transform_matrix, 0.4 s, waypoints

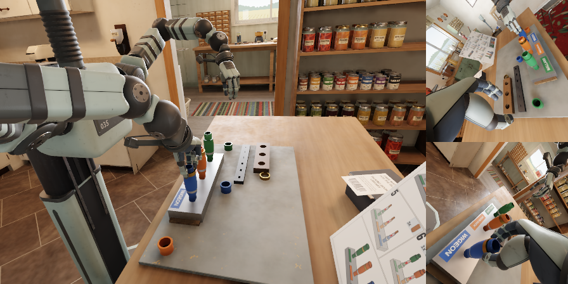R 390 -99 135, 2 1 -100, 5 100 1, 26, tips 13 19 104, 20 59 105, 5 58 106, -8 36 48. L 435 277 218, 0 1 -100, -56 83 0, 39, tips 12 -13 105, 20 -65 106, 5 -65 105, -9 -34 55. Base. Camera 582 -566 460, -23 86 -45, 97 22 -8
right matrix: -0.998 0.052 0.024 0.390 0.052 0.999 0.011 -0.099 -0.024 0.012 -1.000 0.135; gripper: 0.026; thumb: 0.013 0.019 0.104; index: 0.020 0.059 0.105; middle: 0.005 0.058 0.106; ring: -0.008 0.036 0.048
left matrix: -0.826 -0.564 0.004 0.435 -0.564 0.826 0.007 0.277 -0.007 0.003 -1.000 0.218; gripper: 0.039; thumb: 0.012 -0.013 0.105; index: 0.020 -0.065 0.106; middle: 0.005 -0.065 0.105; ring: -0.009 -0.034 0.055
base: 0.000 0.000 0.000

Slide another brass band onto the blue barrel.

right matrix: -0.998 0.052 0.023 0.390 0.052 0.999 0.012 -0.099 -0.022 0.013 -1.000 0.135; gripper: 0.037; thumb: 0.013 0.013 0.105; index: 0.020 0.065 0.105; middle: 0.005 0.064 0.106
left matrix: -0.826 -0.564 0.004 0.436 -0.564 0.826 0.006 0.276 -0.007 0.003 -1.000 0.218; thumb: 0.012 -0.014 0.105; index: 0.020 -0.064 0.106
